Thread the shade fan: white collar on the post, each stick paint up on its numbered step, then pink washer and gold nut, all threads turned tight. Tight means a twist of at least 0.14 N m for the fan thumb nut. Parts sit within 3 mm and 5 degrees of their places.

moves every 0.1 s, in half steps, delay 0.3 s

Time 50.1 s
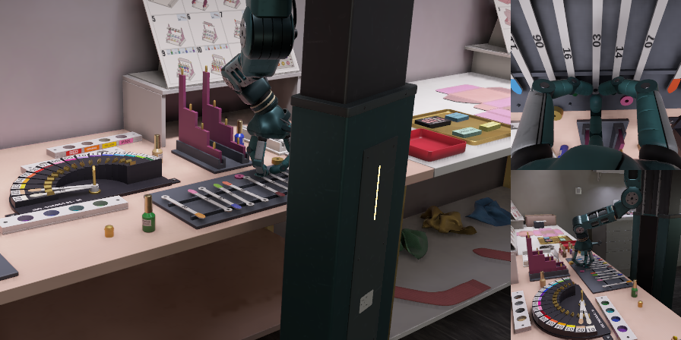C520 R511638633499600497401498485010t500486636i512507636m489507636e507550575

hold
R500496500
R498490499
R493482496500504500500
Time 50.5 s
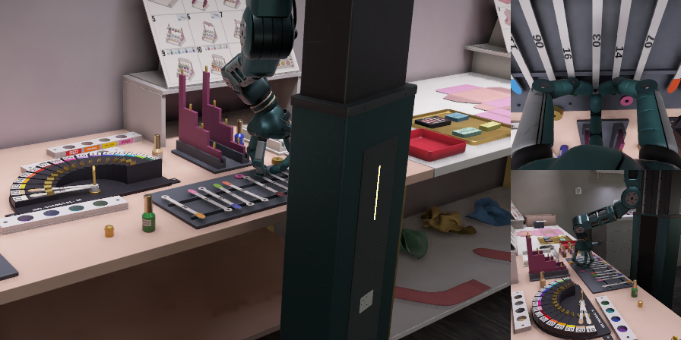C520 R511638633499600497401498485010t500486636i512507636m489507636e507550575

R485476493500510500500
R468480488499522502500
R451488482501534503500
R443494482501540503500
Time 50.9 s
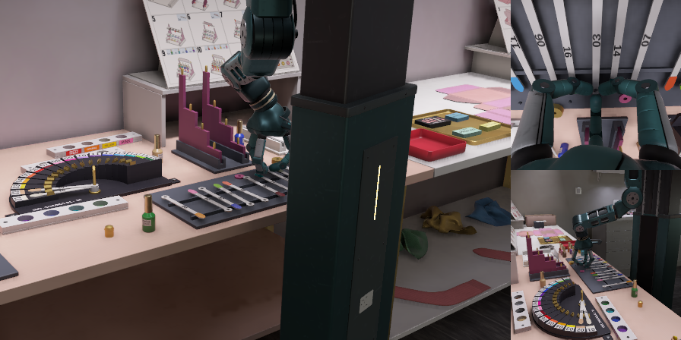C520 R511636633499600498401498486010t500486636i512507636m489507636e507550574

R441496481501540503500t500503498m503498498
R441496481501540504500i496497497
R442496479500540506500
R442498479500540506500
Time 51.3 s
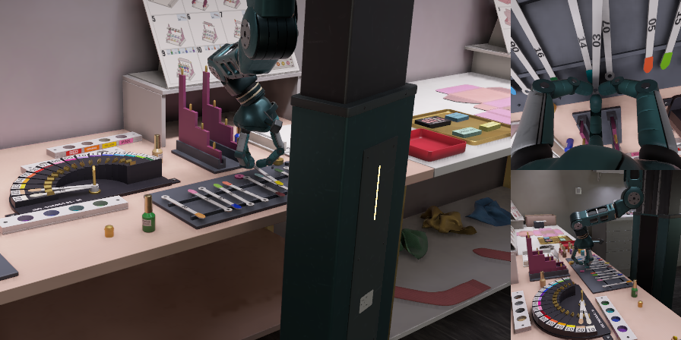C520 R502633630497600499400497507010t500486636i512507636m489507636e508550574

R442498479500540506500
R441498481500540506500
R443496482498540506500
R443496480498540508500
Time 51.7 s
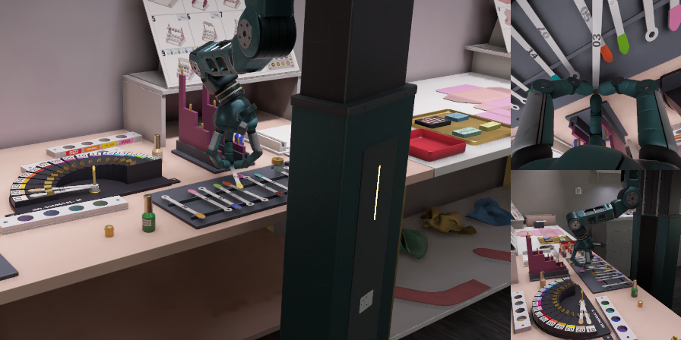C520 R488632625494600502408494539010t500486636i512507636m489506636e506550578

R443496480499540508500
R443494480499540508500
R441492481498540508500
R441488481496540507500
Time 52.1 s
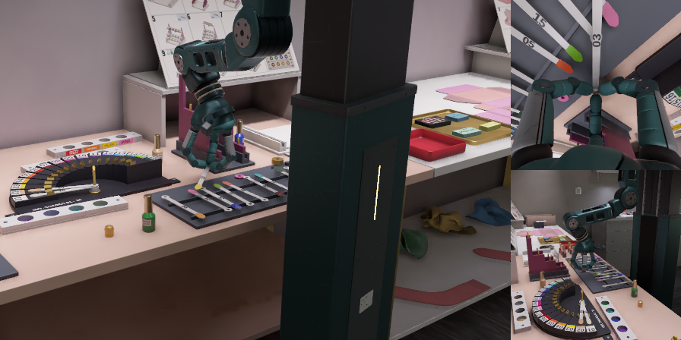C520 R476631621491600504423491563010t500486636i512507636m489506636e505550580

R443484482496540507500
R445476482496540507500
R445468482494538506500
R445464482492538506500
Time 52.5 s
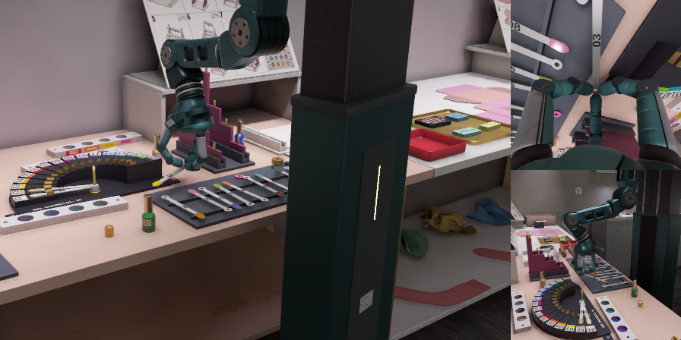C520 R464629617488599506445489583010t500486636i512507636m489506636e503550582

R443466482491540503500
R443472482490540499500
R440478483491540495500
R440488483492538493500
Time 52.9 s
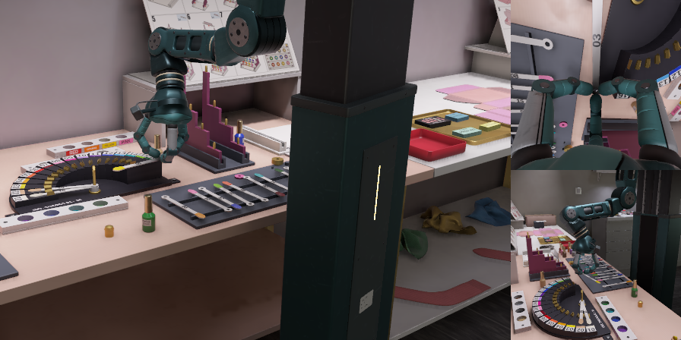C520 R453624613486599505467490594010t500486636i512507636m489506636e502550582

R439494480492538493500
R439496480492538493500
R439498480494540492500
R441502481496538492500
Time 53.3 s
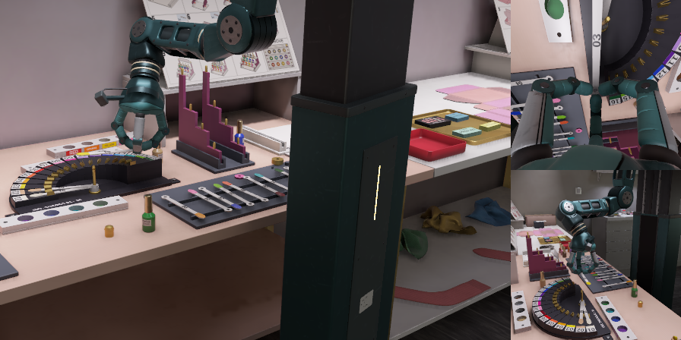C520 R441619610490599503495497600010t500486636i512507636m489506636e497549585

R447506483496534492500i496497498
R460506487497526495500t500504498i496497497m503497498
R475506492499516497500t500503498i497497498m502498499
R489504494i497498498m502498499
